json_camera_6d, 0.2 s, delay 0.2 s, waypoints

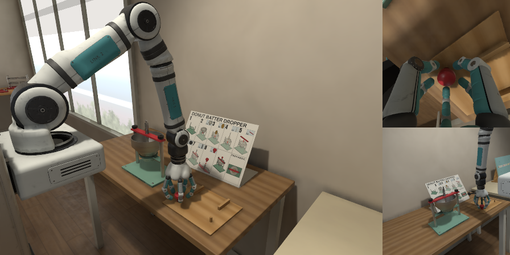R -50 273 967, 0 95 32, 72 22 -66, 56, tips 0 -36 147, 34 -11 146, 21 29 147, -21 29 146, -34 -11 147. Base. Camera 609, -1 -95 -32
{"arm": {"position": [-0.050, 0.273, 0.967], "rotation": [0.698, -0.233, 0.677, 0.716, 0.221, -0.662], "gripper": 0.056, "thumb": [0.000, -0.036, 0.147], "index": [0.034, -0.011, 0.146], "middle": [0.021, 0.029, 0.147], "ring": [-0.021, 0.029, 0.146], "little": [-0.034, -0.011, 0.147]}, "base": [0.000, 0.000, 0.000]}

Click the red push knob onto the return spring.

{"arm": {"position": [-0.050, 0.272, 0.967], "rotation": [0.689, -0.241, 0.683, 0.724, 0.213, -0.656], "gripper": 0.050, "thumb": [0.000, -0.032, 0.147], "index": [0.032, -0.011, 0.146], "middle": [0.018, 0.026, 0.147], "ring": [-0.019, 0.026, 0.146], "little": [-0.031, -0.010, 0.147]}, "base": [0.001, 0.000, 0.000]}
